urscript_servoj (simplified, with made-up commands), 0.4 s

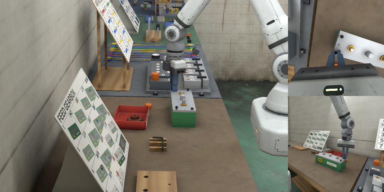R joints 23 24 120 0 36 130, 469 -170 80, 0 0 -100, -46 89 0, 9. Torso joints 525. Base. Camera 408 1660 672, 9 -94 -33, -99 -10 1
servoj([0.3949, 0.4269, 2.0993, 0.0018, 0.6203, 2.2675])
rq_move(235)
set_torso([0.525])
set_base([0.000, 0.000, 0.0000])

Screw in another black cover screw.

servoj([0.3923, 0.4257, 2.1021, -0.0076, 0.6141, 2.9190])
rq_move(255)
